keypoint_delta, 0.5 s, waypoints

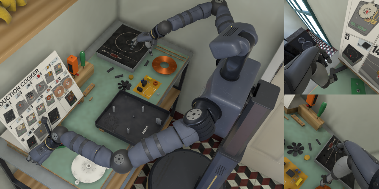R 99 1231 1267, 0 100 0, -94 0 35, 96, tips 15 -12 123, 21 106 124, 4 106 125, -13 107 122, -28 104 102. L -374 1367 664, -16 97 20, 77 -1 64, 6, tips 18 -32 106, 18 -63 108, 6 -43 75, -10 -40 66, -22 -39 60. Base. Camera 2253, 7 79 61, 100 -8 0

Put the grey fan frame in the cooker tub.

R500500500t500500500 L489556514503499502496499496t500500500i500500500m500500500r500500499l500500500 B500500500
